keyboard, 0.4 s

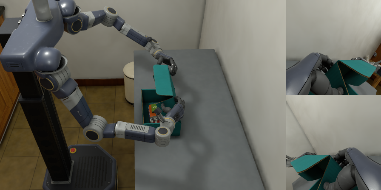R 126 1003 999, -24 33 91, 90 -27 33, 55, tips 15 12 125, 21 83 126, 4 82 125, -13 80 121, -28 81 110. L 115 1003 1232, -16 33 -93, -93 27 25, 57, tips 15 -11 124, 21 -83 126, 4 -83 125, -13 -83 121, -27 -85 110. Base. Camera 2044, 0 69 72, 100 0 0

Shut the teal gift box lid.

R> a8 f4 s1 l4 x3 thumb 0 -3 0 index 0 1 0 L> a8 f5 l4
